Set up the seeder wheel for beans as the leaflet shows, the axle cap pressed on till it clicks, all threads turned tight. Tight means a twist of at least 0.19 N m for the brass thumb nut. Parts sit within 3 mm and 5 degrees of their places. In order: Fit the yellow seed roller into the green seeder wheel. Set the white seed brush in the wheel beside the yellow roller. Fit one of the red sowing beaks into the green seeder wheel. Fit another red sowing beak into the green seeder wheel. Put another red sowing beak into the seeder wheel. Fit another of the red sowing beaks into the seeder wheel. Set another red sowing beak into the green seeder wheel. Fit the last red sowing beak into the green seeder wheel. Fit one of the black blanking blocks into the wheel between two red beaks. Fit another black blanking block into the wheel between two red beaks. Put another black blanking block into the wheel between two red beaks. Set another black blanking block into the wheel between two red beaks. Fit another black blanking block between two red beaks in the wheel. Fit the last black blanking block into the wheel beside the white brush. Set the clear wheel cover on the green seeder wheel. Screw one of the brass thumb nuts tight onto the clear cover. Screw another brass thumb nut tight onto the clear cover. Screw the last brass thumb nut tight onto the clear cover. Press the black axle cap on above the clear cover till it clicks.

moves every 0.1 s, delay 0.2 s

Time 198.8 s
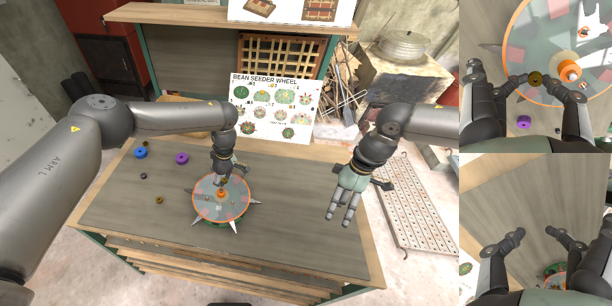C548 R587650338500600500457500410034t500473645i523602629m500525647r477601631e627546286 L493665362500600500442499418018t500518644i523411640m500483646r477418643e440562322 E500548

L498502500500514500500
L498502499501509500500i500504502m500531485r500502501
L498502499501505500500i500506503
hold
L498502500500501500500i500505503
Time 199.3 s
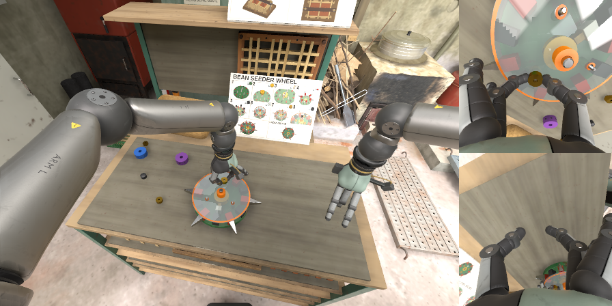C548 R587650338500600500457500410034t500473645i523602629m500525647r477601631e627546286 L493665362500600500417500445018t500519644i523413641m500483646r477422645e440560323 E500548

Li500505502
hold
hold
L498502500500510500500
L498502500500522500500e507493501
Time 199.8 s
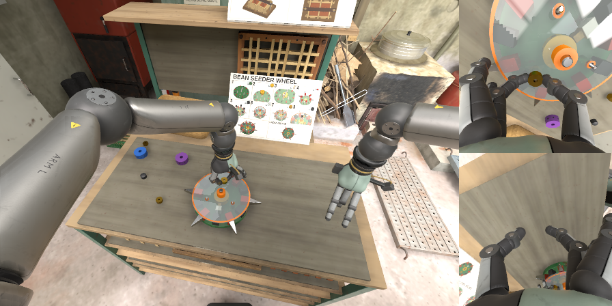C548 R587650338500600500457500410034t500473645i523602629m500525647r477601631e627546286 L493665362500600500415500447018t500519644i523422645m500483646r477422645e440560323 E500548

L499502500500524500500
L499502500501519500500
L498502500501514500500
L498502500500510500500
L499502500500506500500
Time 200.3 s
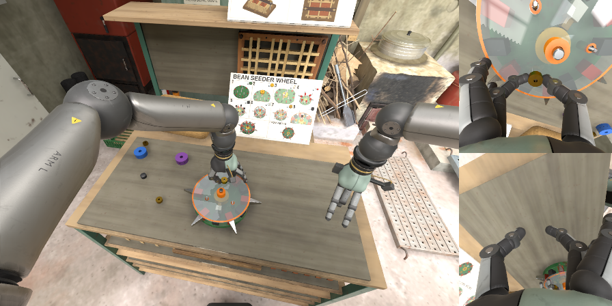C548 R587650338500600500457500410034t500473645i523602629m500525647r477601631e627546286 L493665362500600500403500476018t500519644i523422645m500483646r477422645e441556323 E500548

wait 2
Lt500488495m500520492
Lt500498499m500504499
Lt500501500m500499500
hold
Lt500501500m500499500
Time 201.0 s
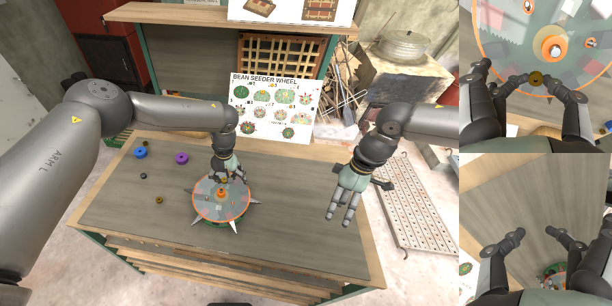C548 R587650338500600500457500410034t500473645i523602629m500525647r477601631e627546286 L493665362500600500401500483021t500520644i523422645m500482646r477422645e442555323 E500548

Lm500499500
Lt500503500m500497500
L498502499500500500500m500496501
L498498499t500504501
L498490499500499500500m500496501
L494482498500494500500t500503501i500495498m500495501r500495498
L481478494500484500500i500486492r500486492
